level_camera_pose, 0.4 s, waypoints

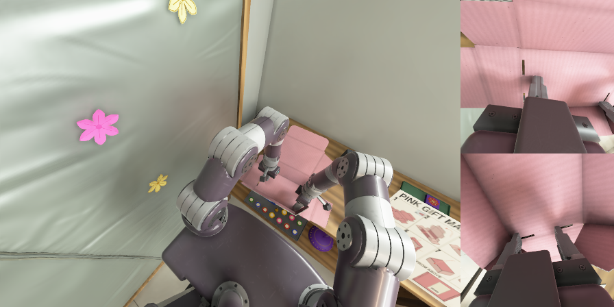R 346 851 278, 0 100 -1, 64 1 77, 70. L 199 848 407, 8 100 -5, 77 -9 -64, 0. Base. Head 39 56. Camera 1629, 0 83 55, 100 0 0
R586713319500600499564501577070 L550712352508600495577491436000 B500500500 E500500

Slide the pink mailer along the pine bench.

R586711320499600499564501577070 L542705364548585478564448443000
